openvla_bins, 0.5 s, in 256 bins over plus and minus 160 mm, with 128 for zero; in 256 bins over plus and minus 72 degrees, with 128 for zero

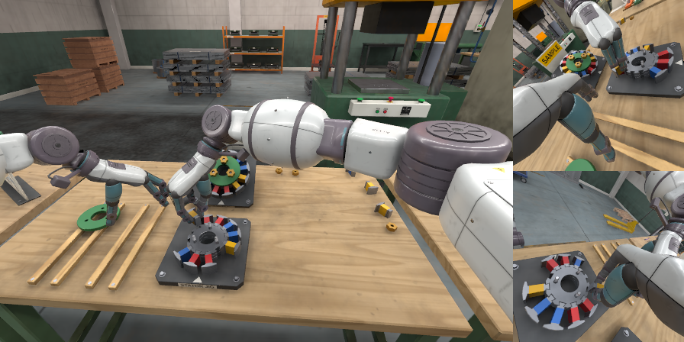R -168 117 638, 0 85 53, -85 28 -45, 0, tips 21 44 153, 26 72 155, 9 56 79. L -330 108 664, 1 85 53, -81 32 -50, 119, tips 21 14 152, 30 -128 154, 5 -130 154. Base. Head 4 32. Camera 519, 0 -85 -53

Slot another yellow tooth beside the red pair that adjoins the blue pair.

127 131 130 127 131 132 0 129 128 128 128 128 128 128 128 128 128 128 128 128 128 128 255 128 128 128 128 128 128 128 128 128 128 128 128 128 128
